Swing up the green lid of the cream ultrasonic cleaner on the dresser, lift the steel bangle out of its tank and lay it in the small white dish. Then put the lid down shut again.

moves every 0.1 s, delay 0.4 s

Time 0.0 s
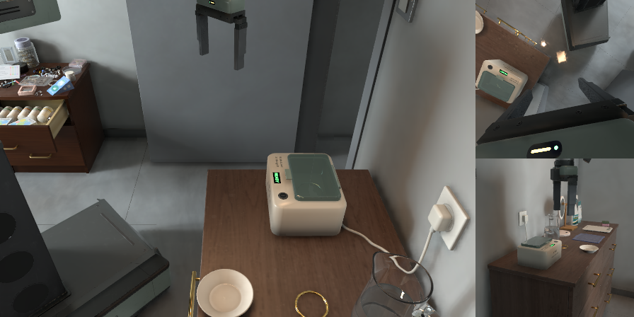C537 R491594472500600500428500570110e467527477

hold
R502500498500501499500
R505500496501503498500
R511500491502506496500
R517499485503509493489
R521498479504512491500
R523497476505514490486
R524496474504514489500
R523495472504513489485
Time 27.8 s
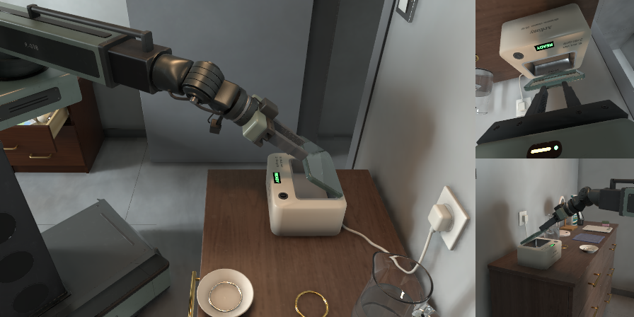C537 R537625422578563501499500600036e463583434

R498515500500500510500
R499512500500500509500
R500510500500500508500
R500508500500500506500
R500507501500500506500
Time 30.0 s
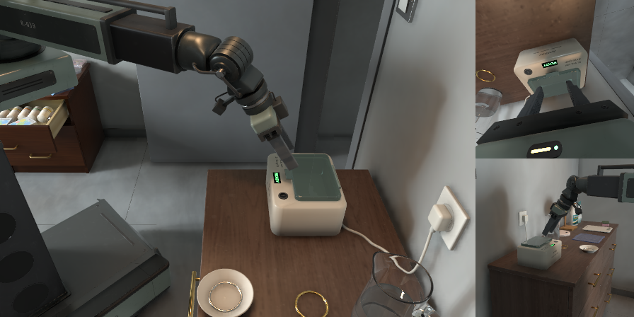C537 R532626422551586501499500600056e476567433

R500485500e504483500
hold
hold
hold
hold
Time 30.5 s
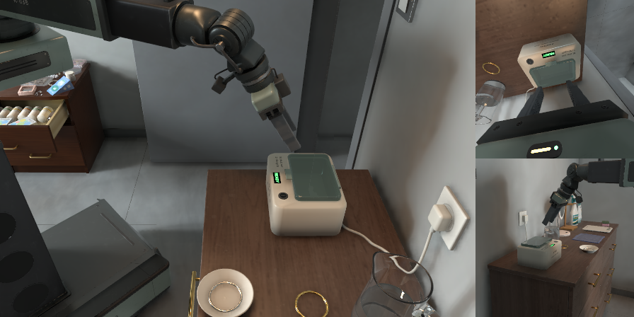C537 R532615422550587501499500600056e476557433

hold
hold
hold
hold
hold
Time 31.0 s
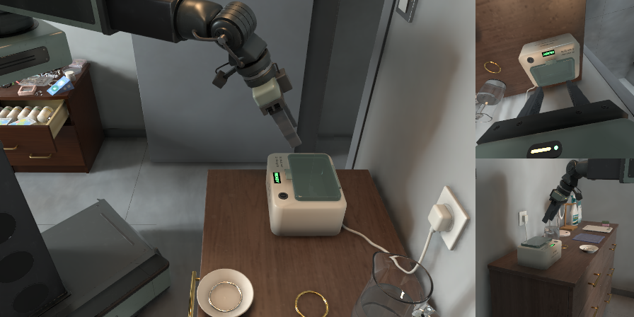C537 R532614422549587501499500600056e477556433

hold
hold
hold
hold
hold
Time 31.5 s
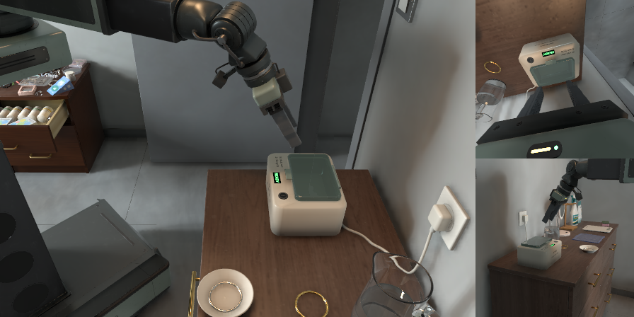C537 R532614422549587501499500600056e477556433

done
